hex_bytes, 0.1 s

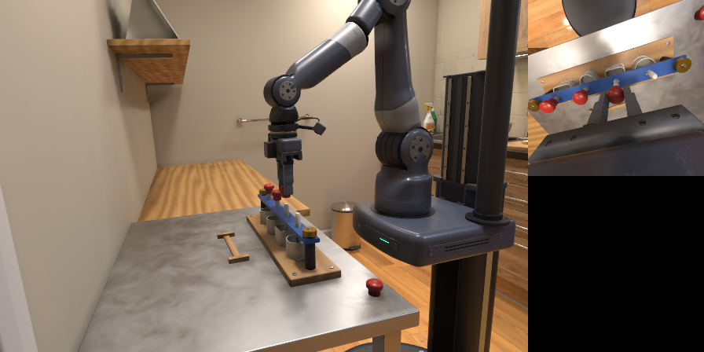R 41 187 752, 0 100 0, 26 0 -96, 29. Base. Camera 342, -1 20 98, 100 6 0

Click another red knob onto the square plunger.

8037FB843800800800FFF800800800
